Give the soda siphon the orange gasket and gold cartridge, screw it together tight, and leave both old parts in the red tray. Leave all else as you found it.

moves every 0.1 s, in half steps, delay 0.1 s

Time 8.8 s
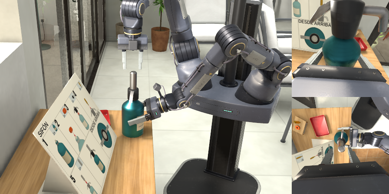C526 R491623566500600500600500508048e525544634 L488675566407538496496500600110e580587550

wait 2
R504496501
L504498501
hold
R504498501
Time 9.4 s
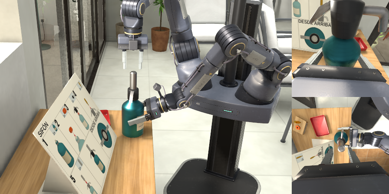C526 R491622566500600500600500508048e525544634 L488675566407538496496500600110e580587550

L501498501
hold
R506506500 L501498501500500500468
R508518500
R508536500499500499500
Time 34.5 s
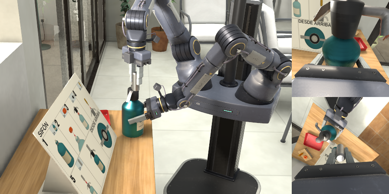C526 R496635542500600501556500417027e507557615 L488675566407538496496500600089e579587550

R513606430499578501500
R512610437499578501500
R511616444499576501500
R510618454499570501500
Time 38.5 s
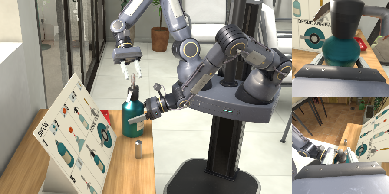C526 R493633564530562427408500462042e516548652 L488675566407538496496500600089e580587550

hold
hold
R501500501500500500466
hold
hold
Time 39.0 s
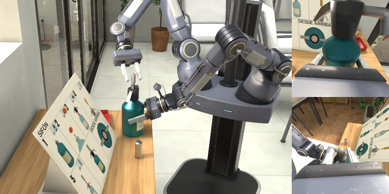C526 R493634564530562427408500462040e516548652 L488675566407538496496500600089e580587550

hold
hold
hold
R503490500
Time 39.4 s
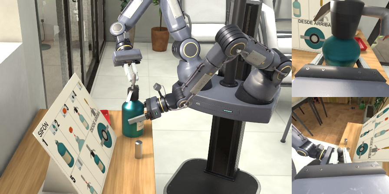C526 R493634564530562427408500462016e516548652 L488675566407538496496500600089e580587550

R503476500
R497464503503502497500
R486460506508506491500
R464478513519518480500
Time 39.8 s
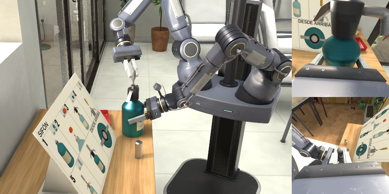C526 R491628564531563428407504463016e519547653 L488675566407538496496500600089e580587550

R436512519533532465500
R422546525545544452500
R419564525553554446500
R427568525558560447500e439534451
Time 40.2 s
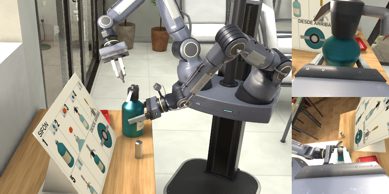C526 R476635569533572440408540498016e508552648 L488675566407538496496500600089e580587550

R433570525562566448500
R441572522562568454500
R444576522564572458500
R451578520562572462500
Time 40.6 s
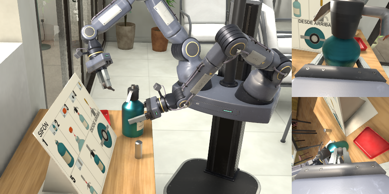C526 R462651574536584458441555560016e496560636 L488675566407538496496500600089e580587550

R455582521563574468500
R460592520564576472500
R462600517564576475500
R472602515559570481500
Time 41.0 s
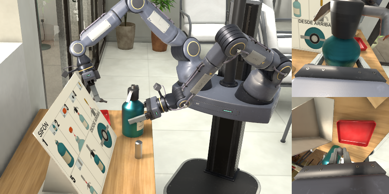C526 R453670578539590479495525597016e487573621 L488675566407538496496500600089e580587550

R483594512546558488500
R493578507530538495500
R500564503514518500500
R501546501
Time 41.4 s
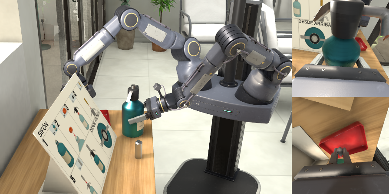C526 R450688580540591490525500597016e483585611 L488675566407538496496500600089e580586550

R501526501
R501514501
hold
hold
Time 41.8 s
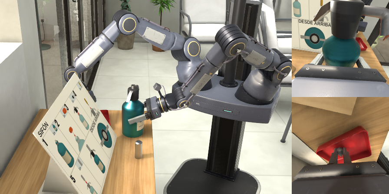C526 R450692580539591490525500597016e482587611 L488675566407538496496500600089e580587550

R503498500500500500540
R503498500500500500540
R503498500500500500540
R503498500500500500540
R503498500500500500539
hold
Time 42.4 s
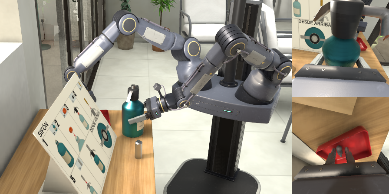C526 R450692580540591490525500597044e482588611 L488675566407538496496500600089e580587550

hold
R501498501
hold
hold
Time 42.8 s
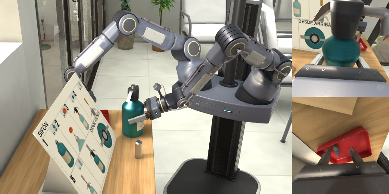C526 R450692580540591490525500597062e481588611 L488675566407538496496500600089e580587550

R501496501
R501482501
R503462500501502501500
R503432500506514503500
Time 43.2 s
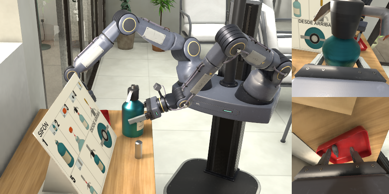C526 R450690580540591490525500597062e483585611 L488675566407538496496500600089e580587550

R506406500514530505500
R511384497523550508500
R524374492529566510500
R538372489530580512500
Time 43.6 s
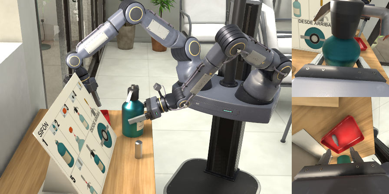C526 R452670579533594491551490586062e494569613 L488675566407538496496500600089e580587550

R549382486529588513500
R564388481529596516500
R577402476526596516500
R594416470520594516500
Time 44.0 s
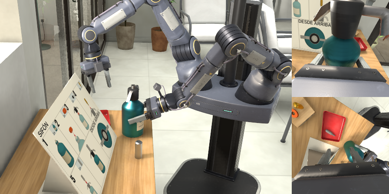C526 R463646576518598495593485534062e515552617 L488675566407538496496500600089e580587550

R604436468516590515500
R609462465512580517500
R605488467509568514500
R578520475505550510500e552490485
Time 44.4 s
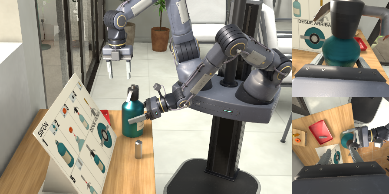C526 R484635569504600499596496473062e531544623 L488675566407538496496500600089e580587550

R543546486503530506500e544502459
R520560494500514503500e535510442
R507560498e528516441
R501550501e518516448
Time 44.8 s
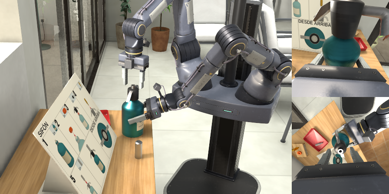C526 R492644566500600500589500454062e539546613 L488675566407538496496500600089e579587550

R501534501500500500500e507512466
R501516501e502506483
hold
R501500501
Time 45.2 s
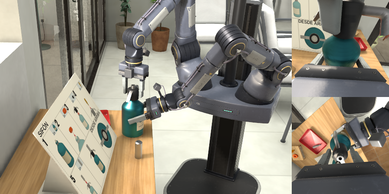C526 R492651566500600500589500454062e540547609 L488675566407538496496500600089e579587550

hold
R503498500500500500473
hold
hold
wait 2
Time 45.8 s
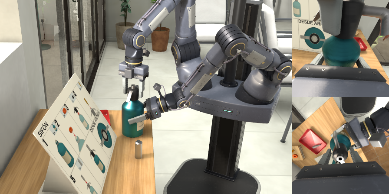C526 R492651566500600500589500454046e540547609 L488675566407538496496500600089e579587550

hold
R503498503500496500500
R501498501500472500500
R501498501500440500500
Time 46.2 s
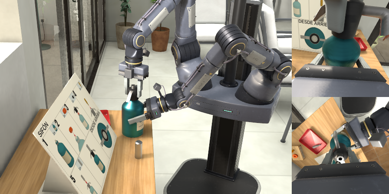C526 R492651566500600500590500456045e540547609 L488675566407538495495500600089e579586551

R501498501500410500500
R501498501500396500500
R501498501500388500500
R503498503500386500500
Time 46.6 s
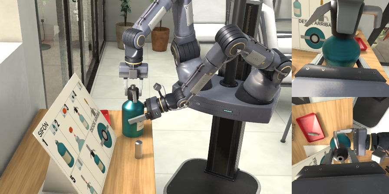C526 R492651566500600500598500521045e533546615 L488675566407538496495500600089e579587550

R504498501500386500500
R504498501500386500500
R504498501500386500500
R503498503500386500500
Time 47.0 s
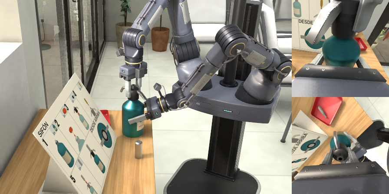C526 R492651566500600500550500586045e527547620 L488675566407537496496500600089e580587550

R503498503500388500500
R504498501500388500500
R504498501500384500500
R504498501500384500500
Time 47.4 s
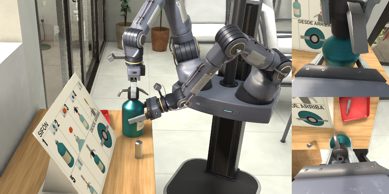C526 R492651566500600500470500595045e522547623 L488675566407537496496500600089e580587550

R503498503500388500500
R503498503500386500500
R503498503500388500500
R503498503501386501500
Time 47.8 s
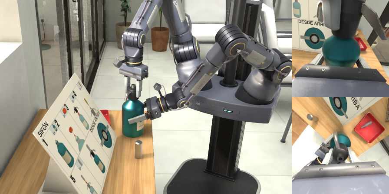C526 R492651566500600499409500542045e518548626 L488675566407537496496501600089e579587550

R503498503501386501500
R503498503501386501500
R501498501500388500500
R501498501500386500500
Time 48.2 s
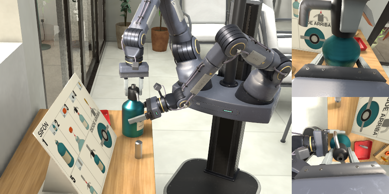C526 R492650566500600500408500461045e515549628 L488675566407537496496501600089e579587550

R501498501500386500500
R503498503500386500500
R503498503500388500500
R501498501500386500500
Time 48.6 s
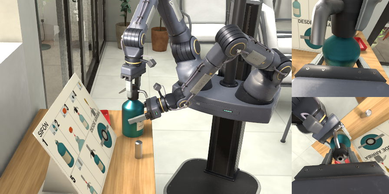C526 R492650566500600500466500406045e512550629 L488675566407538496496500600089e580587550

R501498501500386500500
R501498501500386500500
R501498501500386500500
R501498501500390500500
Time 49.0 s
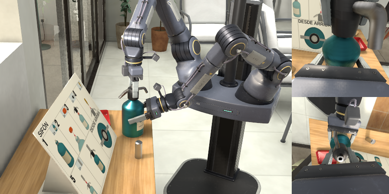C526 R492650566500600500547500412045e510551631 L488675566407538496496500600089e580587550

R501498501500404500500
R501498501500422500500
R501498501500454500500
hold
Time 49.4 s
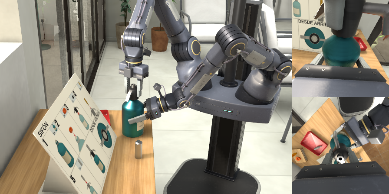C526 R492650566500600500590500457045e508552632 L488675566407538496496500600089e579587550

hold
hold
R503498500500500500515
hold
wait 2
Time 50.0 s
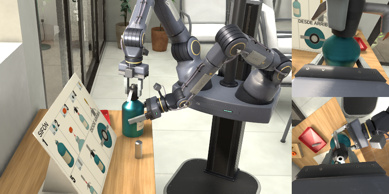C526 R492650566500600500592500460045e508552632 L488675566407538496496500600089e580587550

hold
hold
R501490501500512500500
R501474501500532500500
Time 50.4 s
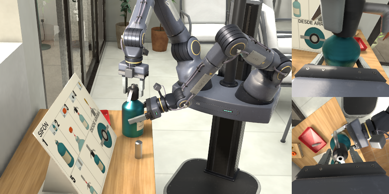C526 R492650566500600500591500459060e508552632 L488675566407538496496500600089e580587550

R503462500500558500500
R503458500500582500500
R501464501500600500500
R501478501500608500500
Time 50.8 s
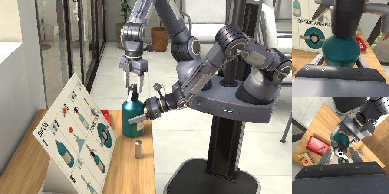C526 R492643566500600500562500421060e512550634 L488675566407538496496500600089e580587550

R503488500500610500500
R503496500501612501500
R501498501501614501500
R501500501500614500500
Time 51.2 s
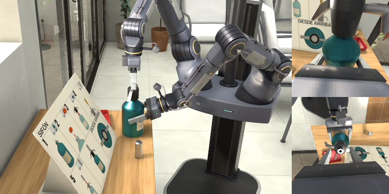C526 R492641566500600500487500401060e514549633 L488675566407538496496500600089e580587550

R501498501500612500500
R503498503500612500500
R504498501500614500500
R503500500500612500500
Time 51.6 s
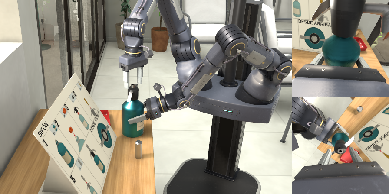C526 R492641566500600500418500443060e516548633 L488675566407538496496500600089e580587550

R503498500500610500500
R501498501500612500500
R501498501500614500500
R501500501500614500500e517496488
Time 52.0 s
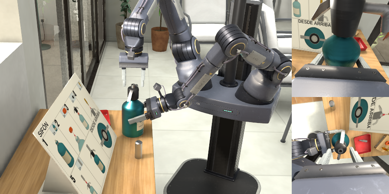C526 R492641566500600500402500520060e518547632 L488675566407538496496500600089e580587550

R503498500500610500500
R503498500500612500500
R501498501500612500500
R503498500500612500500
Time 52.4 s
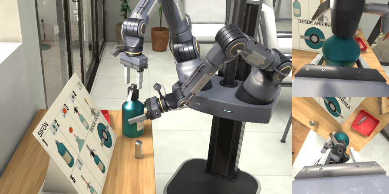C526 R492641566500600500448500585060e521547630 L488675566407538496496500600089e580587550

R503498500500612500500
R501498501500612500500
R503498503500612500500
R503500503500614500500
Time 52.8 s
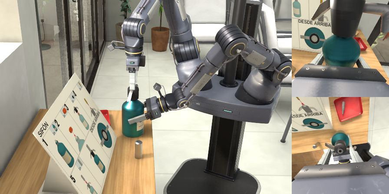C526 R492641566500600500527500596060e523546628 L488675566407538496496500600089e580587550

R503500500500610500500
R503498500500610500500
R503500500500612500500
R501504501501614501500
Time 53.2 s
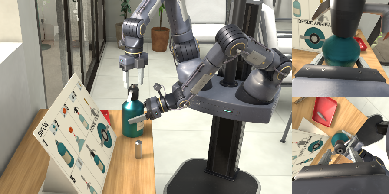C526 R492641566500600500588500547060e526545626 L488675566407538496496500600089e580587550

R501514501501614501500
R501526501500612500500
R501536501499598501500e531504455
R501540501500578500500e542506441
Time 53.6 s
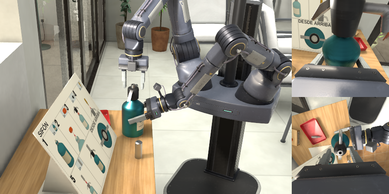C526 R492645566500600500595500468060e531546619 L488675566407538496496500600089e580587550

R503530500500548500500e541508448
R503514500499522501500e524506471
hold
R501498501500500500500
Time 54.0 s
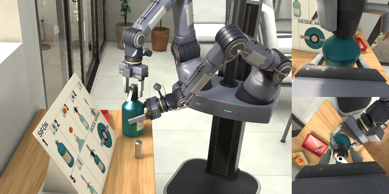C526 R492650566500600500581500441060e537547612 L488675566407538496496500600089e579587550

hold
R501498501
R501498501500500500474
hold
hold
